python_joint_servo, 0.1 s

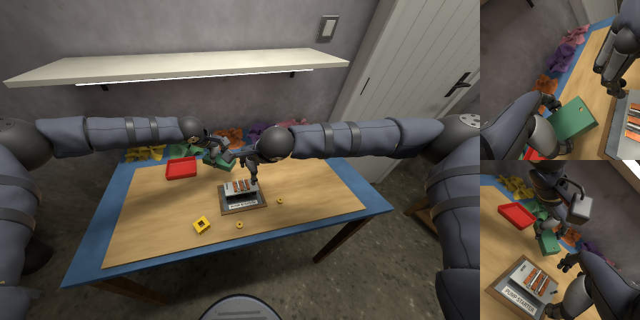R joints 99 34 -99 119 59 -72 77, 498 -45 155, 0 0 -100, 96 27 0, 68, tips 15 5 124, 24 88 125, 7 88 125, -10 40 66, -21 39 59. L joints 101 31 -110 95 71 -47 49, 608 65 116, -1 0 -100, -90 44 1, 53, tips 15 -11 124, 24 -79 125, 6 -79 125, -10 -42 56, -22 -41 51. Torso joints 640. Base. Head -2 43. Camera 133 -3 556, 73 -2 -69, -3 -100 0
right.servo_j([1.736, 0.593, -1.722, 2.083, 1.031, -1.254, 1.343])
right.gripper.move(0.068)
right.move_thumb(0.015, 0.005, 0.124)
right.move_index(0.024, 0.088, 0.125)
right.move_middle(0.007, 0.088, 0.125)
right.move_ring(-0.010, 0.040, 0.066)
right.move_little(-0.021, 0.039, 0.059)
left.servo_j([1.755, 0.537, -1.914, 1.649, 1.231, -0.826, 0.854])
left.gripper.move(0.053)
left.move_thumb(0.015, -0.011, 0.124)
left.move_index(0.024, -0.079, 0.125)
left.move_middle(0.006, -0.079, 0.125)
left.move_ring(-0.010, -0.042, 0.056)
left.move_little(-0.022, -0.041, 0.051)
torso.move(0.640)
base.move(0.000, 0.000, 0.000)
head.move(-0.033, 0.755)

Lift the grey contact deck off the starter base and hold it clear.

right.servo_j([1.710, 0.491, -1.725, 2.035, 0.993, -1.325, 1.471])
right.move_middle(0.007, 0.089, 0.125)
right.move_little(-0.022, 0.039, 0.059)
left.servo_j([1.653, 0.539, -1.929, 1.534, 1.280, -0.695, 0.629])
left.gripper.move(0.038)
left.move_thumb(0.017, -0.034, 0.121)
left.move_index(0.023, -0.066, 0.123)
left.move_middle(0.006, -0.067, 0.122)
left.move_ring(-0.010, -0.041, 0.057)
left.move_little(-0.021, -0.041, 0.051)
